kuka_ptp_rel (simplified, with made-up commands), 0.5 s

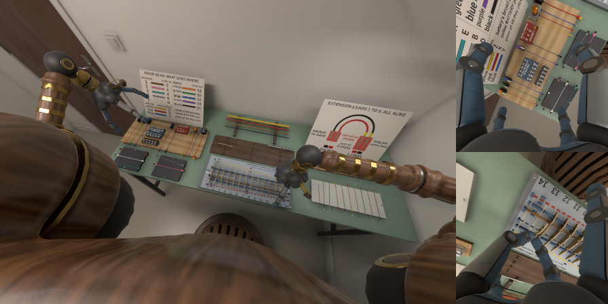R joints 59 76 -120 136 58 -81 7, 418 -192 883, 1 0 -100, 23 97 0, 0, tips 0 -8 179, 132 0 169, 0 10 180, -138 0 165. L joints 95 59 -67 103 79 -104 70, 520 633 1063, 21 -27 -94, -37 -91 18, 195, tips 0 110 179, 110 0 179, 0 -110 179, -110 0 179. Torso joints 407. Base. Camera 99 19 1635, 48 13 -87, 25 -97 0

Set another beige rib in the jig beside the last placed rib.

R: PTP_REL {A1 -0.41, A2 2.54, A3 -3.52, A4 2.20, A5 -1.58, A6 3.03, A7 -9.05}
